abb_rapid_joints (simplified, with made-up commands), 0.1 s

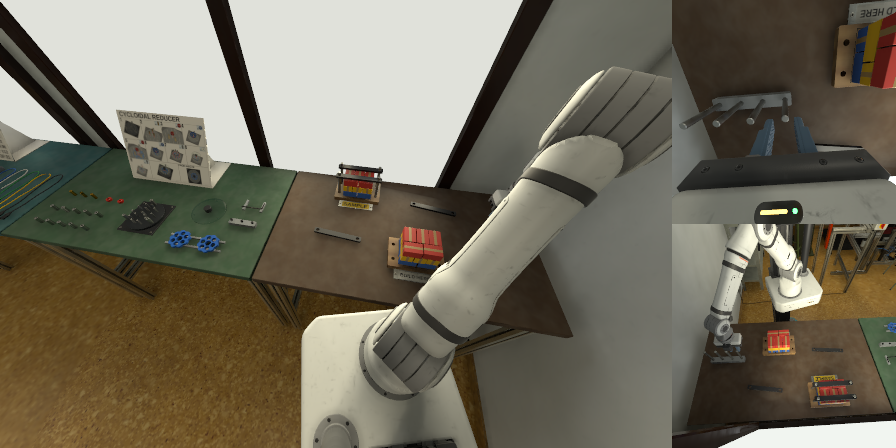R joints 51 32 101 -1 47 -35, 402 -421 159, -1 0 -100, 26 96 -1, 28. Torso joints 568. Base. Camera -2 143 741, 61 -5 -79, -9 -100 0
MoveAbsJ [50.7,32.2,100.6,-0.6,47.2,-35.0], v10, fine, tool0;
g_MoveTo 28.3;
Set_torso [567.9];
Set_base [0.0,0.0,0.0];

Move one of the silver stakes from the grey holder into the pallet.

MoveAbsJ [50.6,33.3,101.7,-0.6,45.0,-34.8], v80, fine, tool0;
